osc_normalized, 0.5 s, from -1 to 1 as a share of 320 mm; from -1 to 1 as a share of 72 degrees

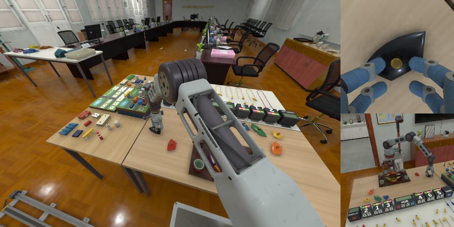R 756 448 36, 0 -1 -100, 74 67 -1, 30, tips 18 -23 146, 18 23 146, -18 24 147, -18 -23 146. Base. Head 15 42. Camera 246 212 674, 71 19 -67, 26 -97 0

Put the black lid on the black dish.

[0.000, 0.001, -0.009, 0.000, 0.000, 0.000, 0.64, 0.000, 0.009, 0.006, 0.000, -0.009, 0.004, 0.000, -0.007, 0.003, 0.000, 0.009, 0.004, 0.000, 0.000, 0.000, 0.000, 0.000]
